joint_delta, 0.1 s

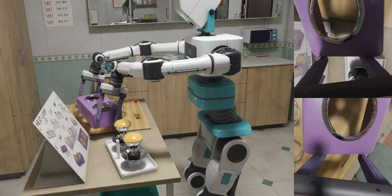R joints 87 36 -92 53 -94 65 -93, 692 -325 124, 34 4 -94, 87 36 34, 85. L joints 87 2 -95 69 -111 88 -1, 570 10 119, 30 19 -94, -89 -30 -34, 85. Torso joints 385. Base. Camera 519 1317 625, -11 -95 -30, -99 13 -4

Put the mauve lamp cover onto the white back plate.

R532482504520504534538500 L534506522494525525481499 B500500500
